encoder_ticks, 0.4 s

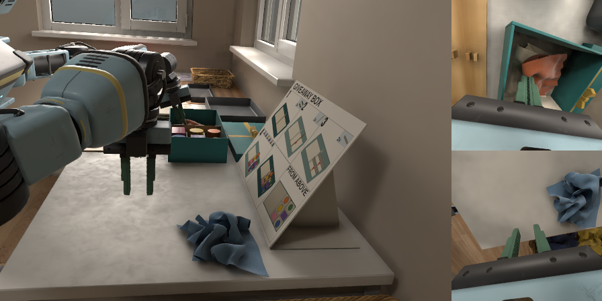R joints 131 41 -81 106 98 -100 -23, 504 -179 127, 0 1 -100, 100 0 0, 29. L joints 123 68 -86 86 83 -75 109, 607 482 52, 32 0 -95, 95 1 32, 2. Torso joints 265. Base. Camera 552 -815 444, 15 92 -35, 99 -14 7
3539,2510,1130,3256,3164,905,1782,29,3453,2821,1073,3030,2993,1197,3293,2,265,0,0,2048

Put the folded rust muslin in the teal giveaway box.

3539,2510,1130,3256,3163,905,1782,29,3447,2831,1074,3041,2995,1199,3295,3,265,0,0,2048
